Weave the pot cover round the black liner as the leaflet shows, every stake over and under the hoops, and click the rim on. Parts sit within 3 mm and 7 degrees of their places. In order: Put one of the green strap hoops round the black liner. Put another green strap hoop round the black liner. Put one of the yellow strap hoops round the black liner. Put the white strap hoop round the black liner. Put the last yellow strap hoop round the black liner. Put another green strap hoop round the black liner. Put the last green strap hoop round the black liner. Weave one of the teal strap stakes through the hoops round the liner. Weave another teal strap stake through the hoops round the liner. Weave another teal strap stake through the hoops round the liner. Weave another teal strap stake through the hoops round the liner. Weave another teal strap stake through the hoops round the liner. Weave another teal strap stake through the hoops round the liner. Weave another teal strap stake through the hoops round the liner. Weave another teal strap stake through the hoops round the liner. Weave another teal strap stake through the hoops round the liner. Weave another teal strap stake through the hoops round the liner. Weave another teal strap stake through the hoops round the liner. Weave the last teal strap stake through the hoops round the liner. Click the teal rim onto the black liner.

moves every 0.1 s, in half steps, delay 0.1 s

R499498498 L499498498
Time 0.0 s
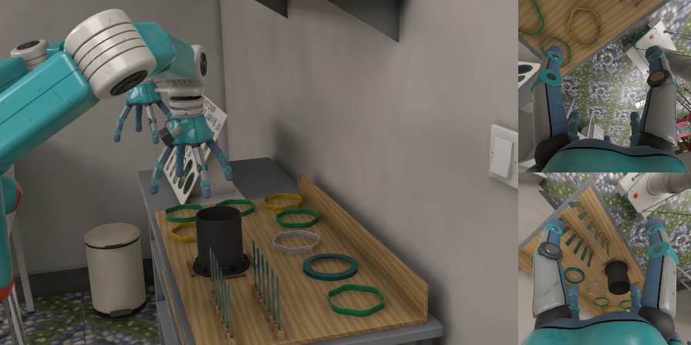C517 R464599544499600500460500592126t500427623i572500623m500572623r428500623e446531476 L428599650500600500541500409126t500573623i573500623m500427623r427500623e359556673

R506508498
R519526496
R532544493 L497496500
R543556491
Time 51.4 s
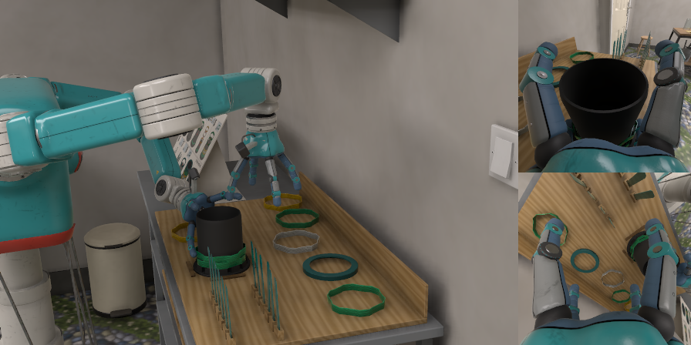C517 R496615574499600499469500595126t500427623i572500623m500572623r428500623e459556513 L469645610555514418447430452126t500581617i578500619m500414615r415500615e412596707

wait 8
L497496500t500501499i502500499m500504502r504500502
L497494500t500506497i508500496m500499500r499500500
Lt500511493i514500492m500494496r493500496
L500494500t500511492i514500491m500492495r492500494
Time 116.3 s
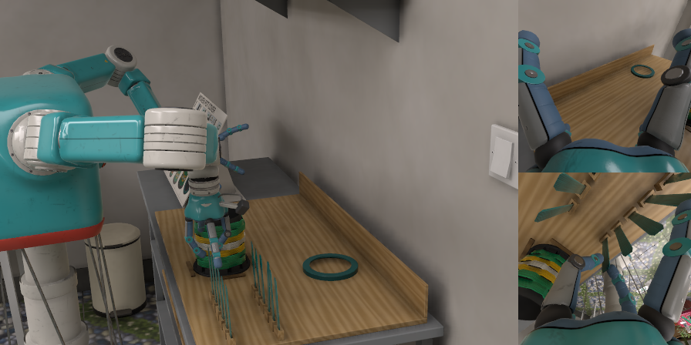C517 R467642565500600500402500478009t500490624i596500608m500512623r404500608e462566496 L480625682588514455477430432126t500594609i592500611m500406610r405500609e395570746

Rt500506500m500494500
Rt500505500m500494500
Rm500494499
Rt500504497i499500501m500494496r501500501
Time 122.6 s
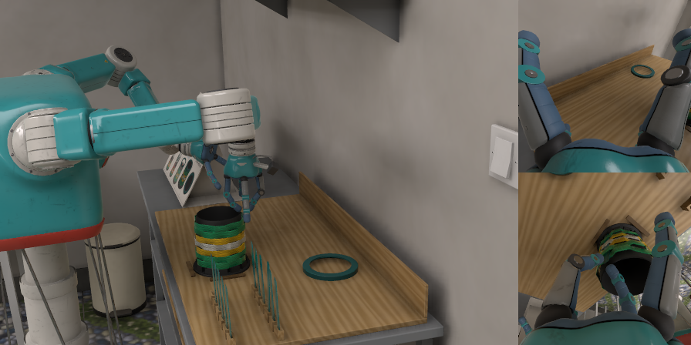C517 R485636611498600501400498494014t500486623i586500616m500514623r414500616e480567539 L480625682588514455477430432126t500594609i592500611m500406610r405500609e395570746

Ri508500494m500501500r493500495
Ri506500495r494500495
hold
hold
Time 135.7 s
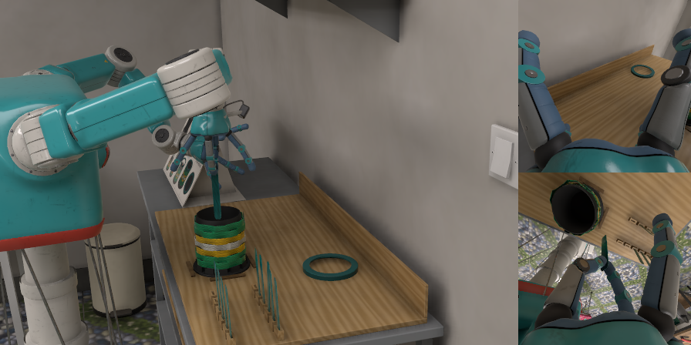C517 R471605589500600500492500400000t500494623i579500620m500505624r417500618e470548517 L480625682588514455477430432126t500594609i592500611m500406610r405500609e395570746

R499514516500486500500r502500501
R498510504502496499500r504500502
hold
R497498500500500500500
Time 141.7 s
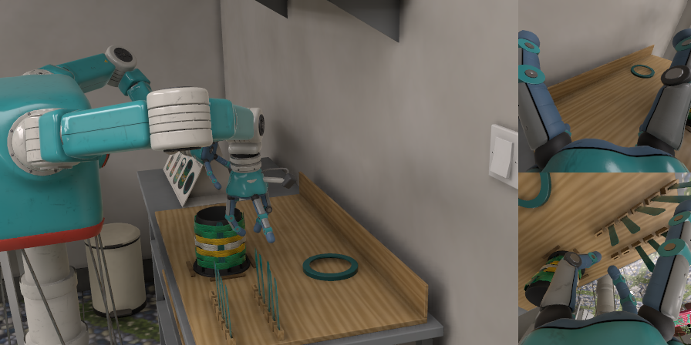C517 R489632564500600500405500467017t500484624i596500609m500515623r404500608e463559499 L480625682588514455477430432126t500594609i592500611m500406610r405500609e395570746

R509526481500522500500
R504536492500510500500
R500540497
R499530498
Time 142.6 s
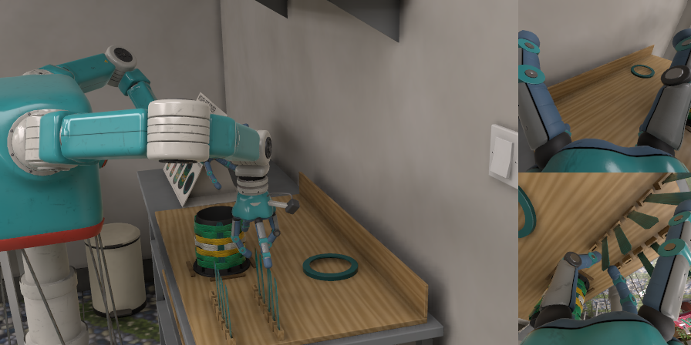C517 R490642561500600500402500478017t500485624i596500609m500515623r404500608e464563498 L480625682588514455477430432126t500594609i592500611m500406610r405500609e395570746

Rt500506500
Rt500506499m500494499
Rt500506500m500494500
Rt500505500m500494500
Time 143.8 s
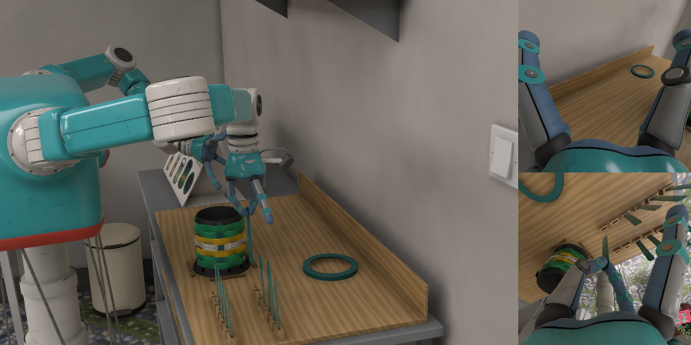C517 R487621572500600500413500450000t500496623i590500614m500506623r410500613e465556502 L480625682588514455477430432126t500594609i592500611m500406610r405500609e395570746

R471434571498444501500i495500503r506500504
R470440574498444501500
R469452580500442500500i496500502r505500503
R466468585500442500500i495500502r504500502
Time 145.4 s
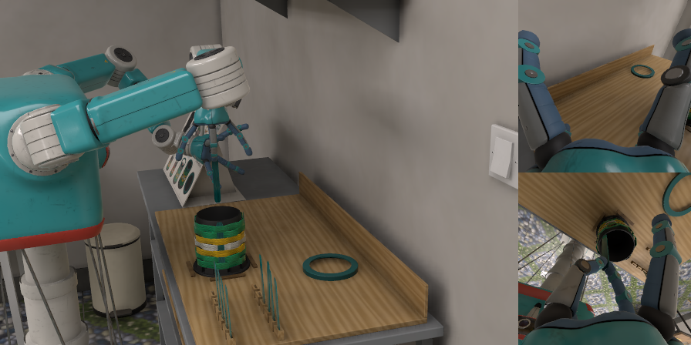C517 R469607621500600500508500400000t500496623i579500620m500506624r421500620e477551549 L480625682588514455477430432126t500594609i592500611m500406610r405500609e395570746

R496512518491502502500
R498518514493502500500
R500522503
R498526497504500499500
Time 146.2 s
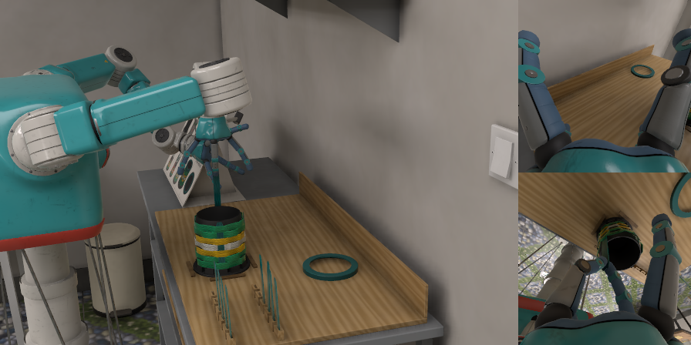C517 R469618623499600497506497400000t500496623i579500620m500506624r421500620e478556553 L480625682588514455477430432126t500594609i592500611m500406610r405500609e395570746

R499530498506500501500
R499530498502500499500
R497530500494500499500
R498530501498500501500
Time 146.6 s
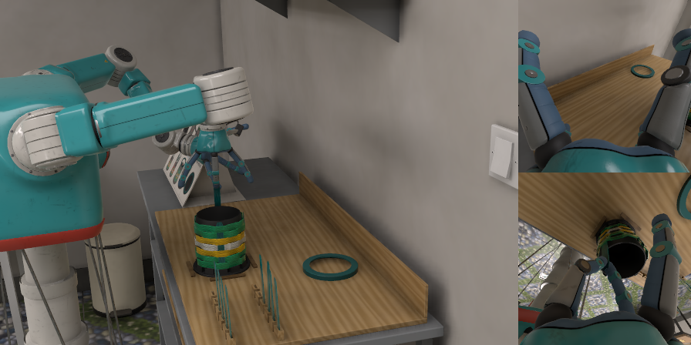C517 R469625623500600497506497400000t500496623i579500620m500506624r421500620e479560554 L480625682588514455477430432126t500594609i592500611m500406610r405500609e395570746

R499530498506500501500
R500530497502500499500
R497528500494500499500
R497522502
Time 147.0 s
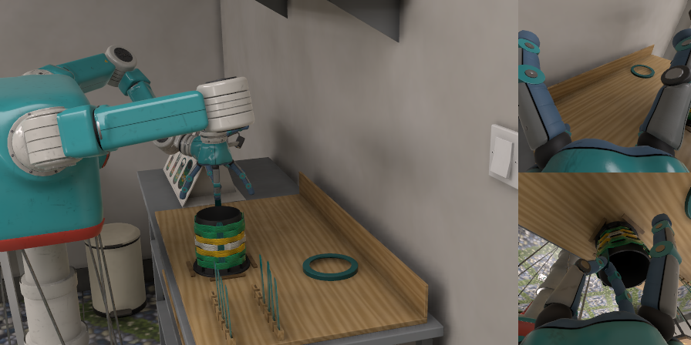C517 R469633623499600496506496400000t500496623i579500620m500506624r421500620e480565555 L480625682588514455477430432126t500594609i592500611m500406610r405500609e395570746

R498514501
hold
hold
hold
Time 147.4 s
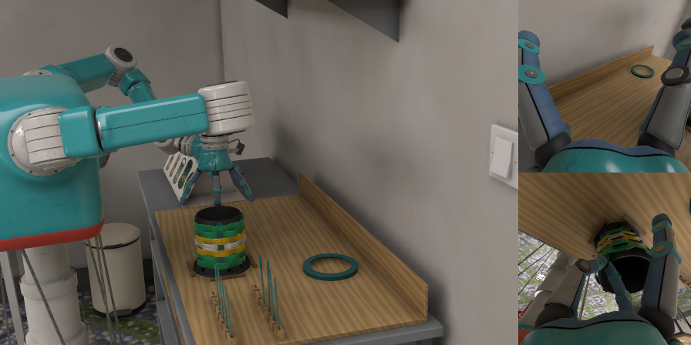C517 R469636624499600495506495400000t500496623i579500620m500506624r421500620e480566556 L480625682588514455477430432126t500594609i592500611m500406610r405500609e395570746

hold
Rt500505497m500492495
Rt500502499m500497498
Rt500499500m500501500
R499498498t500498500m500502500
Rt500497500m500503500
Rt500496500m500505500
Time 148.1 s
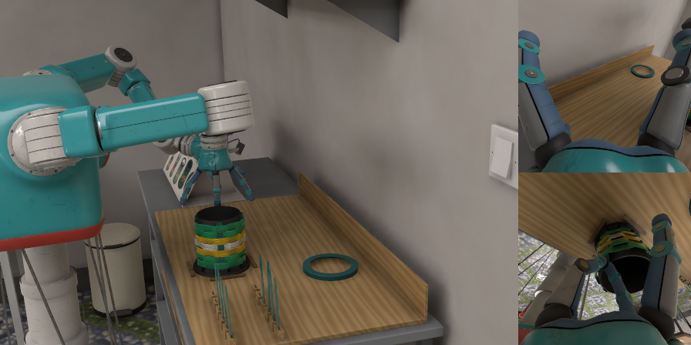C517 R469635624499600495506495400000t500494624i579500620m500507624r421500620e480566556 L480625682588514455477430432126t500594609i592500611m500406610r405500609e395570746

Rt500491500i508500495m500510500r492500496
Ri511500493m500508500r490500494
Ri511500493m500505500r489500493
Ri510500493r490500493
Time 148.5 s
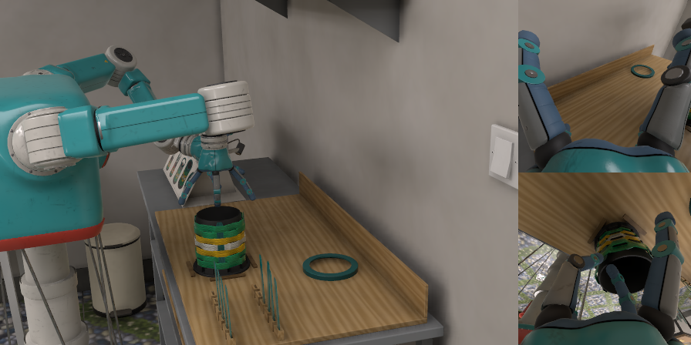C517 R469636623499600495506495400014t500487624i584500617m500514623r416500617e480566556 L480625682588514455477430432126t500594609i592500611m500406610r405500609e395570746

Ri508500494
Rr494500496
Ri503500497r497500497
hold
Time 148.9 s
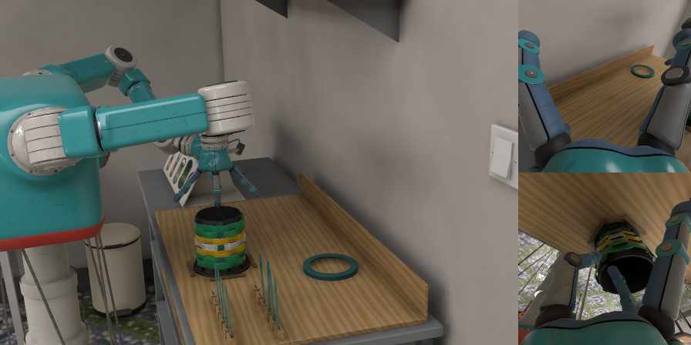C517 R469636623499600495506495400018t500484624i595500610m500516624r406500610e480566556 L480625682588514455477430432126t500594609i592500611m500406610r405500609e395570746

Ri501500499r499500499
R497494500i503500497r498500498
R499476498t500500499i503500497r498500498
R498458491502504499500i503500497r497500497
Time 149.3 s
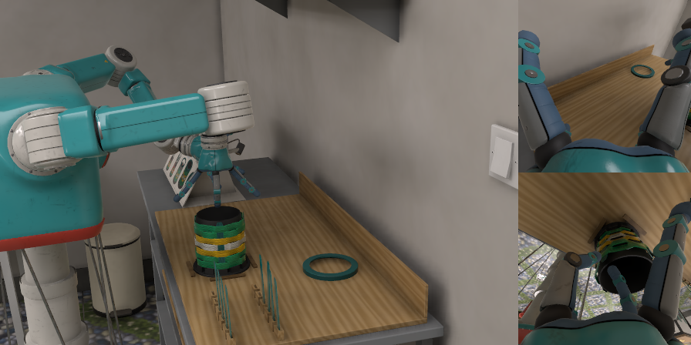C517 R469635623499600495506495400018t500484624i594500611m500516624r406500611e480566556 L480625682588514455477430432126t500594609i592500611m500406610r405500609e395570746

R499464461502520499500i503500497
R502482429502538499500r497500497e501476430
R504496408502548499500
R502500399500552500500
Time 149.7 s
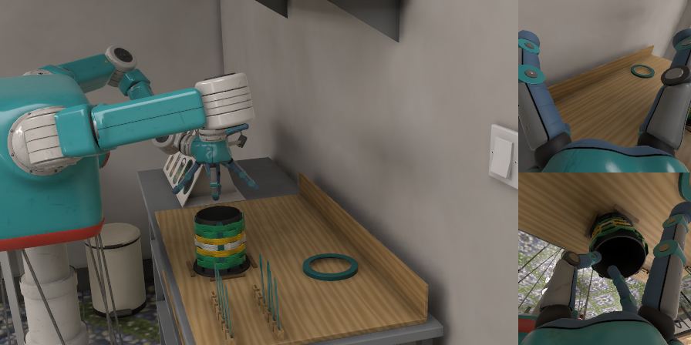C517 R469629615499600496491496400018t500484623i594500611m500516624r407500611e480561547 L480625682588514455477430432126t500594609i592500611m500406610r405500609e395570746

R503502396500554500500
R504504395502556499500
R503504396502556499500
R503504396502554499500
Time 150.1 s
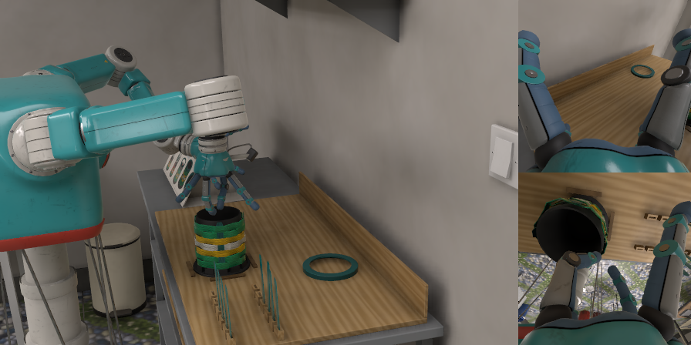C517 R470630593499600498452498412018t500484623i594500610m500516624r408500612e476560524 L480625682588514455477430432126t500594609i592500611m500406610r405500609e395570746

R503502396500554500500
R503502396500554500500
R503504396502554499500e428486406
R504504398500554497500
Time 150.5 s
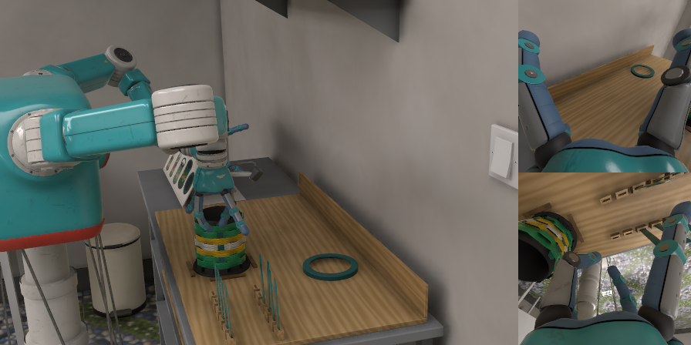C517 R471631570499600499420499440018t500484623i594500610m500516624r408500612e464559501 L480625682588514455477430432126t500594609i592500611m500406610r405500609e395570746

R504506410500548500500
R503510426500540500500
R501520454500524500500
R499532478500510500500
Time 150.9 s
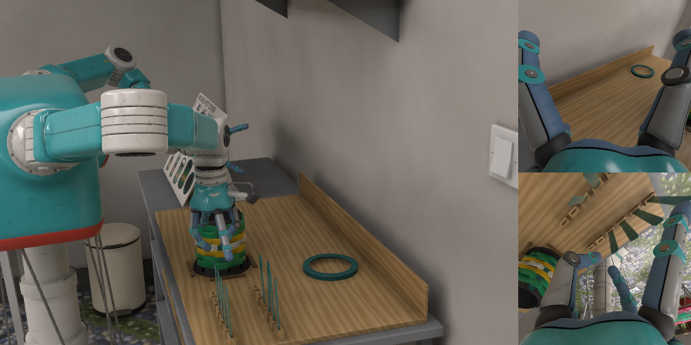C517 R471633550500600500404500473018t500484623i594500610m500516624r408500612e448556485 L480625682588514455477430432126t500594609i592500611m500406610r405500609e395570746

R500536493
R502534499
R500520500
hold
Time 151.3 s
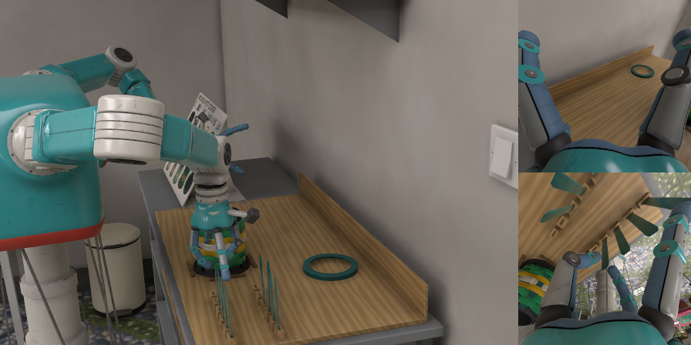C517 R471641547499600500403499477018t500484623i594500610m500516624r408500612e448559484 L480625682588514455477430432126t500594609i592500611m500406610r405500609e395570746

hold
hold
R496498501t500503500i502500498m500495499
R493498500t500504500m500494499
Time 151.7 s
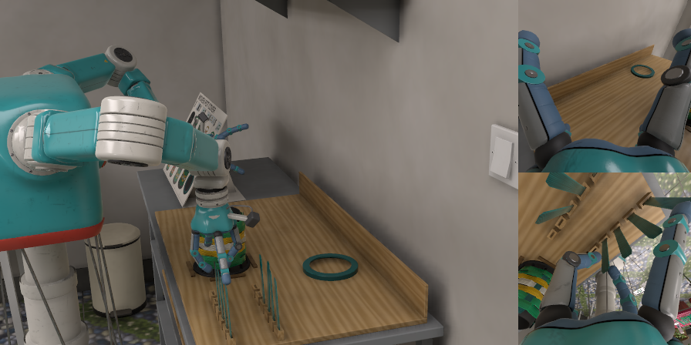C517 R471642547500600500403500477018t500484623i594500610m500516624r408500612e449559484 L480625682588514455477430432126t500594609i592500611m500406610r405500609e395570746

R493498500m500494500
Rt500504500m500495500
Rt500504500m500495500
Rt500504501m500495500
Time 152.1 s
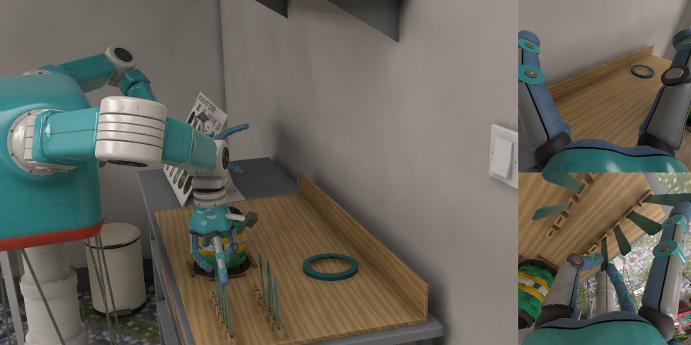C517 R470642547500600500403500477007t500489623i593500611m500509623r408500612e448559484 L480625682588514455477430432126t500594609i592500611m500406610r405500609e395570746

Rt500504500m500495500
R500492500t500505500m500495500
R498474501t500503499m500498499
R498452504500502500500t500504498i502500498m500493496r497500497
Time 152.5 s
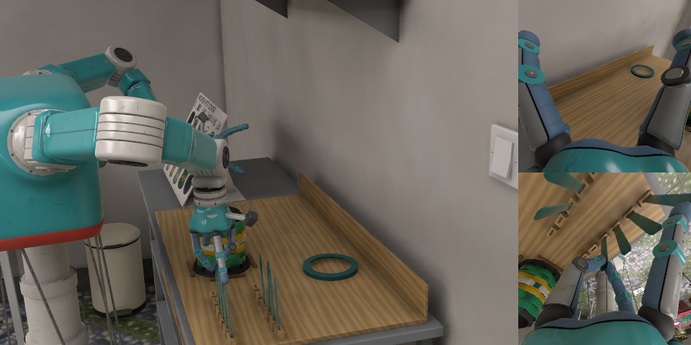C517 R470641547500600500403500477000t500493624i593500611m500506624r408500612e448559484 L480625682588514455477430432126t500594609i592500611m500406610r405500609e395570746

R501434519499508498500t500505496i499500501m500490493r501500500
R505428541500516500500i497500503r502500502
R509432563500524500500t500506497i496500503m500491495r503500502e541480542
R512438581500528500500i496500503r502500501e557478560
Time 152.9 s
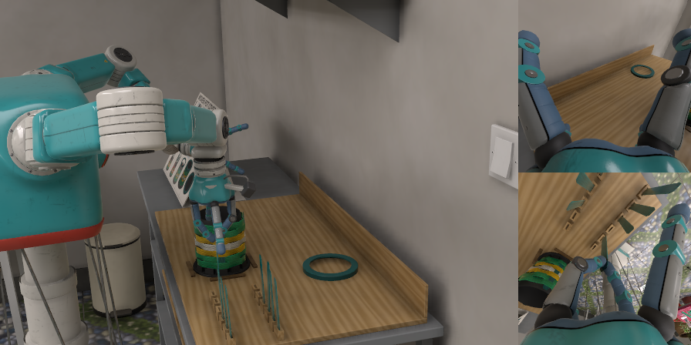C517 R471627554500600500401500486000t500493623i591500613m500504623r411500614e449556486 L480625682588514455477430432126t500594609i592500611m500406610r405500609e395570746

R512438588500530500500i497500502m500492496r502500501
R511438586500532500500i496500503r504500503
R513440585501532502500m500491495r506500504
R512442588501530502500
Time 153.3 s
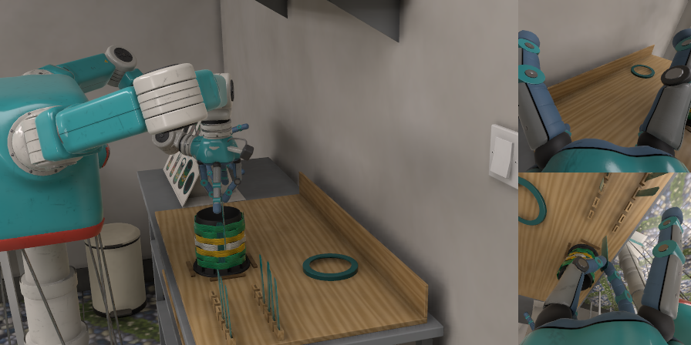C517 R475614573500600500400500510000t500494623i587500616m500505623r413500616e461551500 L480625682588514455477430432126t500594609i592500611m500406610r405500609e395570746

R512452591500530500500i499500500r501500501
R514464594502532499500i501500499r501500500
R513478592502530499500
R510490584500526500500i497500502r499500499e521488586
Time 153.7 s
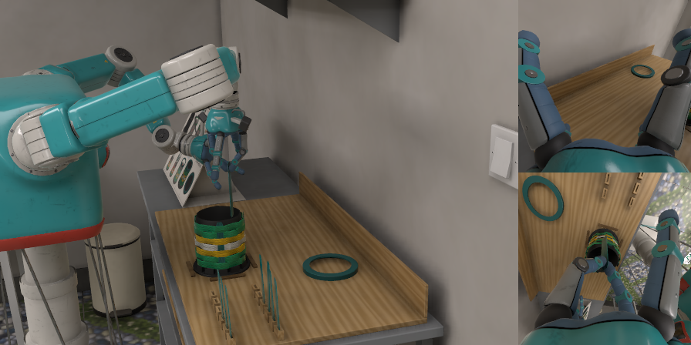C517 R479605593500600500406500533000t500494623i586500617m500505623r417500619e471547519 L480625682588514455477430432126t500594609i592500611m500406610r405500609e395570746

R508506558500518500500r501500501
R504516529502508499500r503500501
R500512507r503500501
Rr501500500
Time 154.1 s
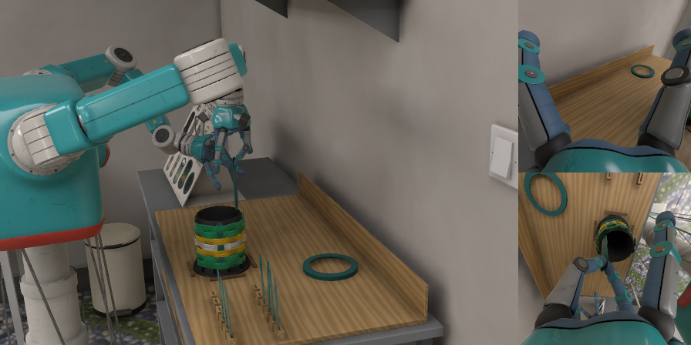C517 R481607604500600500410500543000t500494623i582500619m500505623r420500620e474546532 L480625682588514455477430432126t500594609i592500611m500406610r405500609e395570746

Rr501500500
hold
R499500498
R506508495501502502500
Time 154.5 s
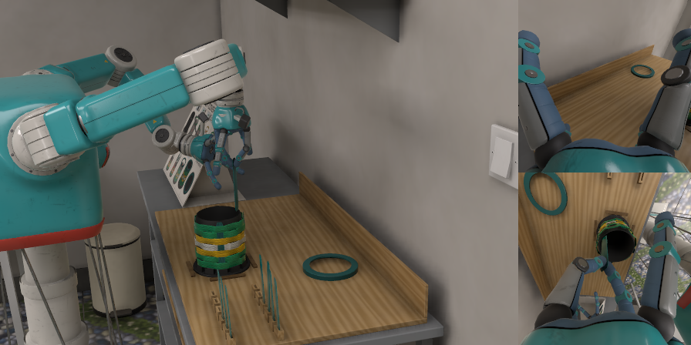C517 R481607604500600500410500543000t500494623i582500619m500505623r421500620e474546532 L480625682588514455477430432126t500594609i592500611m500406610r405500609e395570746

R511518494502502503500
R509522496502502503500
R503522498
R497524500499500498500
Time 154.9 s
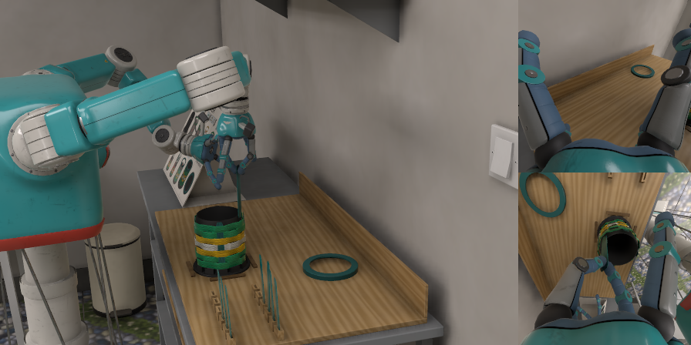C517 R483612603498600501410498545000t500494623i582500619m500505623r421500620e475550531 L480625682588514455477430432126t500594609i592500611m500406610r405500609e395570746

R497530500499500496500
R499530498500500500500
R499530498502500503500
R498530501500500500500
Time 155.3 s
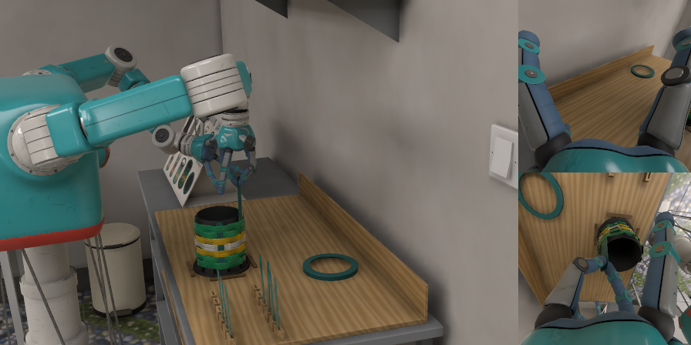C517 R483618603498600501410498544000t500494623i582500619m500505623r421500620e476552532 L480625682588514455477430432126t500594609i592500611m500406610r405500609e395570746

R497530500499500496500
R497530500499500498500
R499530498501500504500
R500530500501500502500
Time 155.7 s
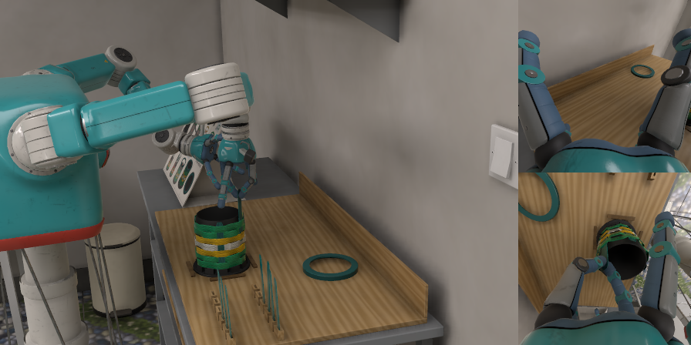C517 R483626603499600501410498544000t500494623i582500619m500505623r421500620e477556532 L480625682588514455477430432126t500594609i592500611m500406610r405500609e395570746

R498530501499500496500
R497528500500500497500
R499528498502500503500
R500522497
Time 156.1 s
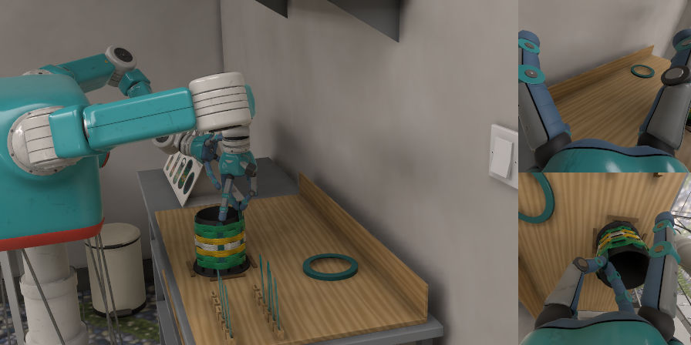C517 R483634603498600502410498544000t500494623i582500619m500505623r421500620e479561533 L480625682588514455477430432126t500594609i592500611m500406610r405500609e395570746

R499514498
hold
hold
hold
Rt500503498m500496498
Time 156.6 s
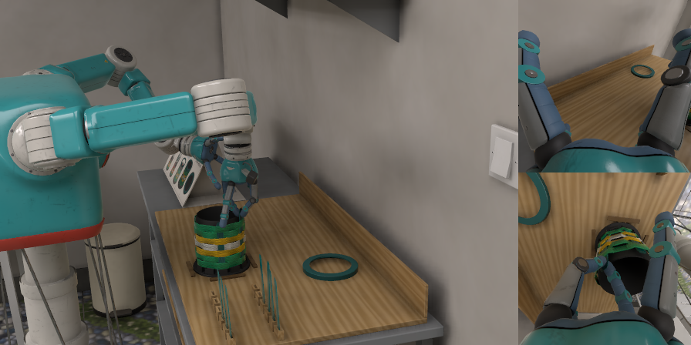C517 R483636603498600502410497544000t500494623i582500619m500504623r421500620e479562533 L480625682588514455477430432126t500594609i592500611m500406610r405500609e395570746

R498498501t500499500m500499500
Rt500498500m500502500
Rt500497500m500503500
Rt500497500m500505500
Rt500493500i504500497m500510500r495500497
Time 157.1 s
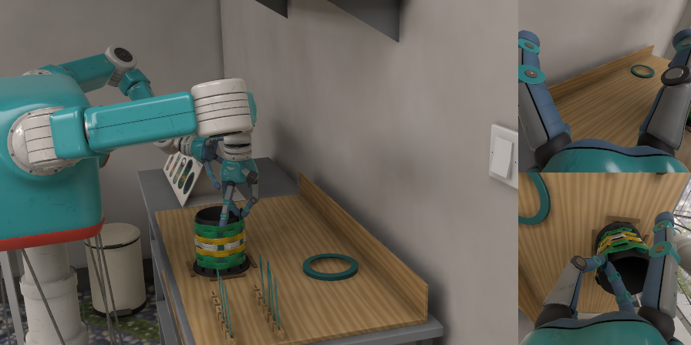C517 R483636603498600502410497544001t500491623i582500619m500505623r421500620e479562533 L480625682588514455477430432126t500594609i592500611m500406610r405500609e395570746

Ri508500494m500512501r491500495
Ri511500492m500513501r490500494
Ri510500492m500511501r488500492
Ri507500494m500503501r491500493
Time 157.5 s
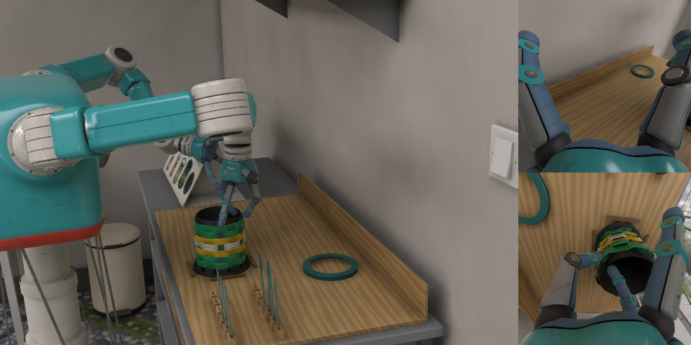C517 R483636603498600502410497544018t500485623i590500614m500516623r413500615e479562533 L480625682588514455477430432126t500594609i592500611m500406610r405500609e395570746

Ri504500496m500498501r494500495
Ri503500498m500497500r496500497
Ri501500499m500497500
Ri501500500
hold
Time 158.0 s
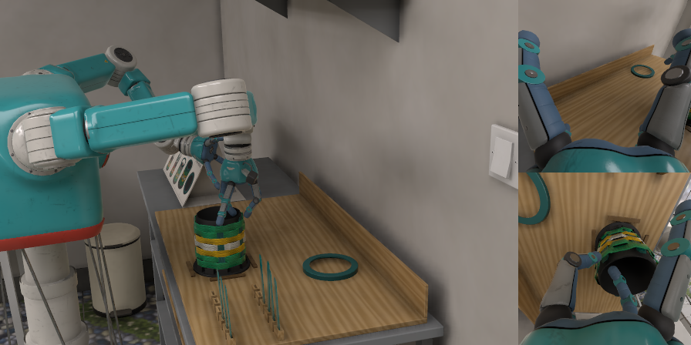C517 R483636603498600502410497544018t500485623i596500609m500516623r404500609e479562533 L480625682588514455477430432126t500594609i592500611m500406610r405500609e395570746

R499486498
R498464497
R502460479500492500500
R509474448499480498500
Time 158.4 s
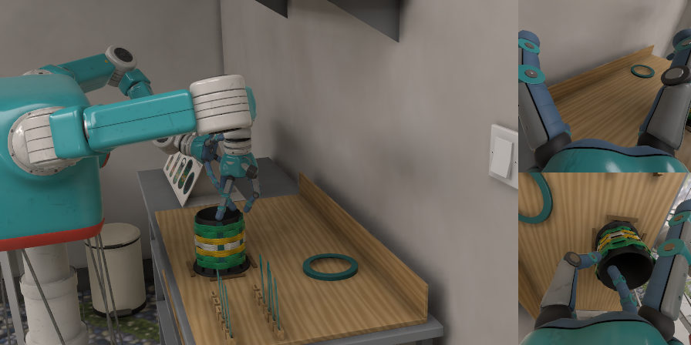C517 R483632603498600502410497544017t500485623i596500609m500516623r404500609e478560533 L480625682588514455477430432126t500594609i592500611m500406610r405500609e395570746

R513490421499470498500e480488433
R517498405499464498500
R519502401499462498500
R521504400499462498500
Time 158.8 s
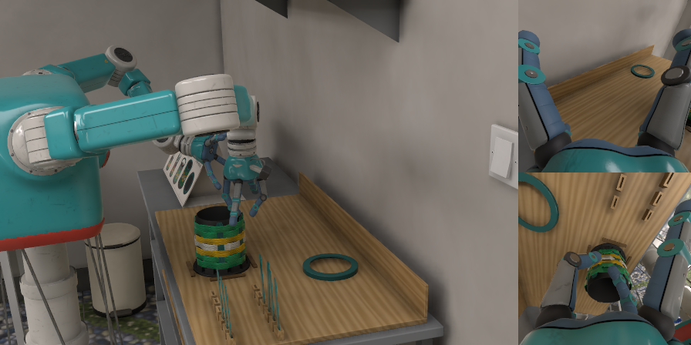C517 R486630585499600501402498521017t500485623i596500609m500516623r404500609e474558518 L480625682588514455477430432126t500594609i592500611m500406610r405500609e395570746

R520504399499460498500
R518504400499460498500
R517506408499464498500
R516508421499470498500
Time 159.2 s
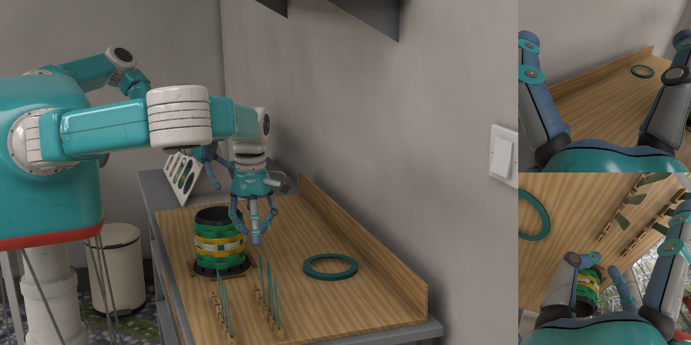C517 R491632561499600500401500489017t500485623i596500609m500516623r404500609e462558497 L480625682588514455477430432126t500594609i592500611m500406610r405500609e395570746

R511516444499478498500
R506528471500488500500
R502536489500494500500e502506499
R499536496
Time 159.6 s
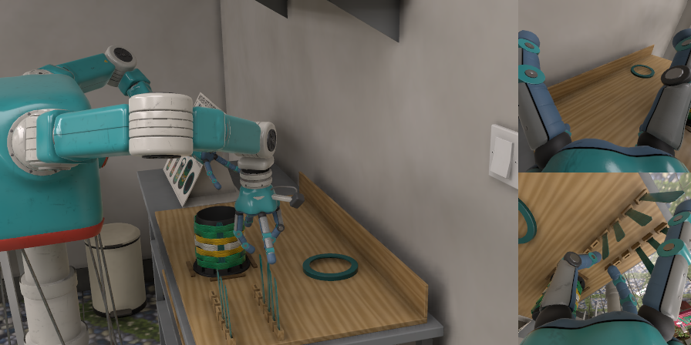C517 R492637553500600500402500478017t500485623i596500609m500515623r404500609e458560493 L480625682588514455477430432126t500594609i592500611m500406610r405500609e395570746

R499526498
hold
R498500501
hold
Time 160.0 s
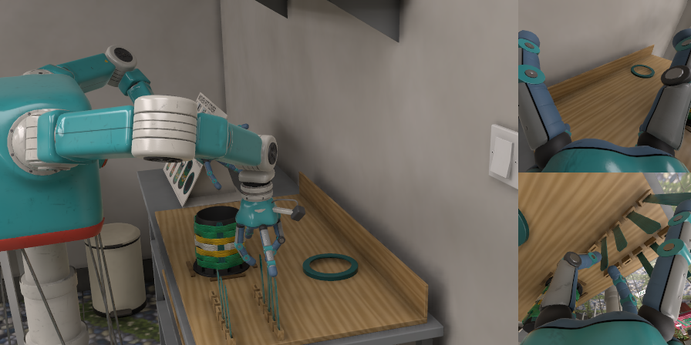C517 R492642552500600500403500477017t500485623i596500609m500515623r404500609e459561494 L480625682588514455477430432126t500594609i592500611m500406610r405500609e395570746

hold
Rt500505500m500494500
hold
Rt500506500
Rt500506500m500494500
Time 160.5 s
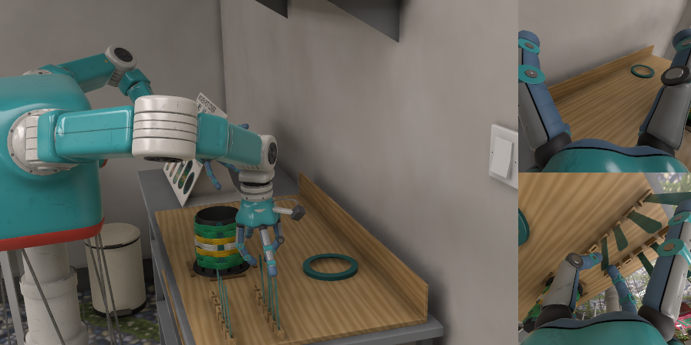C517 R492642552500600500403500477011t500488623i596500609m500512624r404500609e459561494 L480625682588514455477430432126t500594609i592500611m500406610r405500609e395570746

Rt500506500m500494500
Rt500506500m500494500
R499484498t500503499m500496498
R499464498t500506496i498500501m500491494r502500501
